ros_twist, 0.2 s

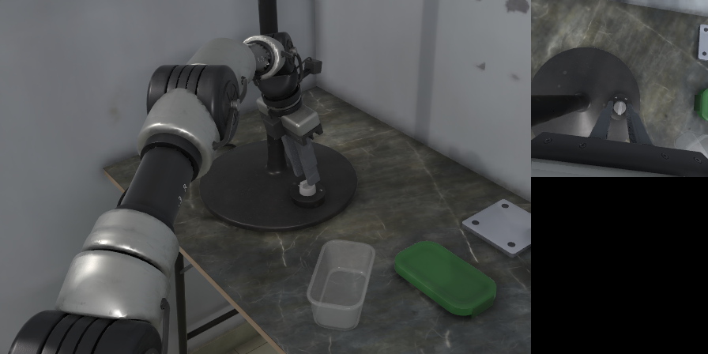R 610 451 79, 25 0 -97, -1 -100 0, 30. Camera -75 -469 838, 45 70 -55, 82 -57 -6

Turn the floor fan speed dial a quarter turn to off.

twist: {linear: {x: 0.001, y: 0.001, z: -0.029}, angular: {x: 0.00, y: 0.00, z: 0.00}}
gripper: {position: 0.030}
